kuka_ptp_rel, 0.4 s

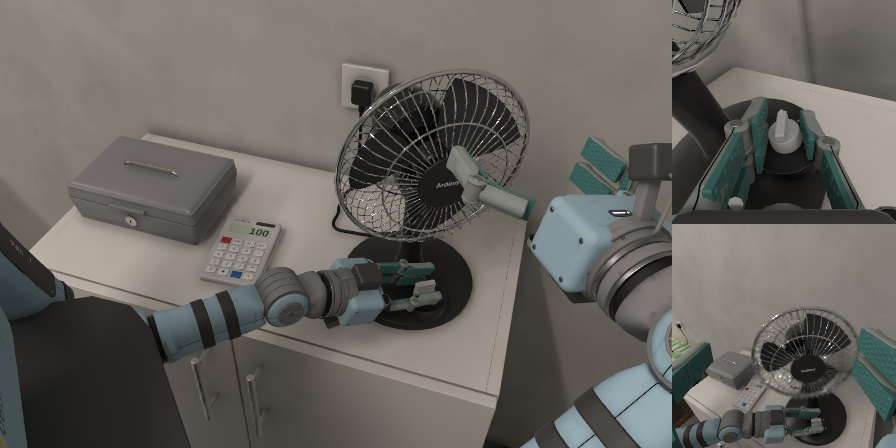R joints 58 6 75 85 -86 145, 538 -24 427, 18 98 -7, 96 -19 -20, 120. L joints 13 -8 78 -4 -20 -18, 589 148 61, 95 -5 -32, -13 -97 -22, 30. Torso joints 368. Camera 200 -339 743, 33 66 -68, 90 -44 1

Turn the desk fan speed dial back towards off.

R: PTP_REL {A1 -0.02, A2 0.05, A3 0.01, A4 0.04, A5 0.01, A6 0.00}
L: PTP_REL {A1 0.10, A2 -1.75, A3 -0.51, A4 -12.03, A5 0.33, A6 10.87}
L: GRIP(44.9)
